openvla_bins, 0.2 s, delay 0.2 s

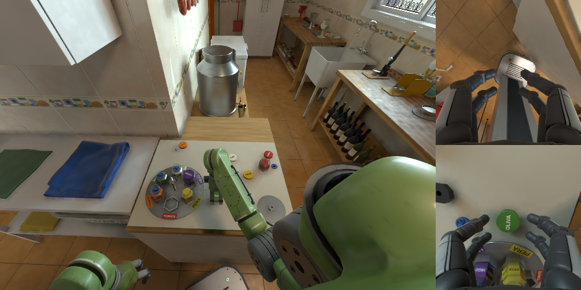R -4 223 760, 0 68 73, -3 73 -68, 64, tips 19 -40 146, 18 40 147, -18 40 146, -18 -40 146. L -263 432 507, 0 68 74, 67 -54 50, 40, tips 18 28 147, 18 -28 146, -18 -28 146, -18 28 147. Base. Camera 764, 0 -68 -74

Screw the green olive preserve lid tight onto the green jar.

128 129 130 128 128 128 126 128 130 128 128 126 128 128 125 128 128 131 128 128 128 128 128 128 128 80 128 128 128 128 128 128 128 128 128 128 128 128 128 128 128
